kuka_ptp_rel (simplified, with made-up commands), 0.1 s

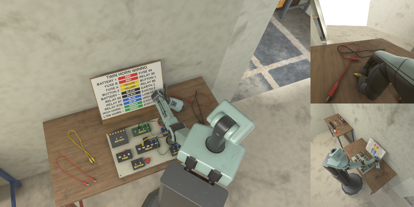R joints -50 36 46 -44 -93 146, 602 354 1, 47 5 -88, 10 -100 0, 0, tips 22 42 128, 25 65 130, 8 52 78, -13 50 70. Torso joints 690. Base. Camera -411 11 1574, 49 26 -83, 51 -86 3

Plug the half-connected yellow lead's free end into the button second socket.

PTP_REL {A1 0.02, A2 -0.18, A3 1.29, A4 -0.06, A5 -0.79, A6 -0.80}
SET_middle({middle_x 0.0, middle_y 1.0, middle_z 1.4})
